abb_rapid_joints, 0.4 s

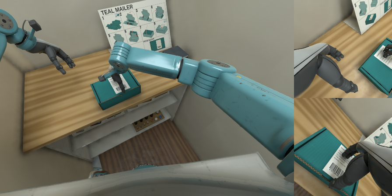R joints 72 2 -78 72 43 -72 47, 527 71 928, -13 -5 -99, 91 39 -14, 84, tips 15 -1 124, 21 95 125, 4 100 125. L joints 66 36 -37 65 66 -91 30, 577 279 1015, -38 -41 -83, -90 -5 44, 87, tips 15 4 124, 21 -98 126, 5 -98 125. Torso joints 352. Base. Head -8 57. Camera 122 -10 1396, 55 -8 -83, -14 -99 0
T_ROB_R: MoveAbsJ [71.6,1.5,-78.1,71.9,43.4,-71.9,47.0], vmax, fine, tool0;
T_ROB_R: g_MoveTo 83.6;
T_ROB_R: Set_thumb [15.0,-1.2,124.5];
T_ROB_R: Set_index [21.3,94.9,125.2];
T_ROB_R: Set_middle [4.1,99.8,124.7];
T_ROB_L: MoveAbsJ [65.8,35.6,-36.6,65.5,66.3,-90.7,29.8], vmax, fine, tool0;
T_ROB_L: g_MoveTo 87.1;
T_ROB_L: Set_thumb [15.0,4.1,124.1];
T_ROB_L: Set_index [21.0,-98.0,125.7];
T_ROB_L: Set_middle [4.5,-98.0,125.2];
Set_torso [352.3];
Set_base [0.0,0.0,0.0];
Set_head [-7.9,56.6];

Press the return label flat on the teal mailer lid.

T_ROB_R: MoveAbsJ [71.9,-2.1,-77.9,63.4,43.1,-67.9,43.7], vmax, fine, tool0;
T_ROB_R: g_MoveTo 81.8;
T_ROB_R: Set_thumb [15.0,-1.1,124.5];
T_ROB_R: Set_index [21.5,94.7,125.1];
T_ROB_R: Set_middle [4.1,95.8,126.7];
T_ROB_L: MoveAbsJ [66.0,35.5,-36.6,64.9,66.2,-90.7,29.5], vmax, fine, tool0;
T_ROB_L: Set_thumb [15.1,4.4,124.1];
T_ROB_L: Set_index [21.0,-97.9,125.7];
T_ROB_L: Set_middle [4.6,-98.3,125.9];
Set_base [0.0,-0.1,0.0];
Set_head [-7.7,56.6];
